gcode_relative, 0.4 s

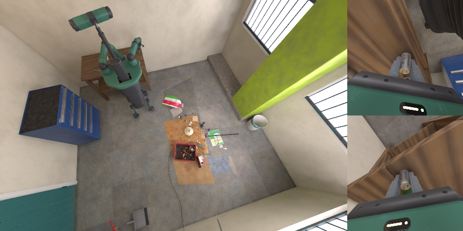R 632 -399 800, 13 24 -96, -89 45 0, 26. L 353 -11 801, 31 29 -90, -68 73 0, 26. Base. Camera -1462 -166 2402, 35 -16 -92, -43 -90 -1

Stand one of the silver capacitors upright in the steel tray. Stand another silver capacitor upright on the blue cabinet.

T1 G91 G1 X-15.9 Y-0.5 Z59.1 A0.0 B0.0 C-1.0 S0.0
T2 G91 G1 X8.2 Y-3.6 Z58.4 A0.0 B0.1 C-2.6 S0.3
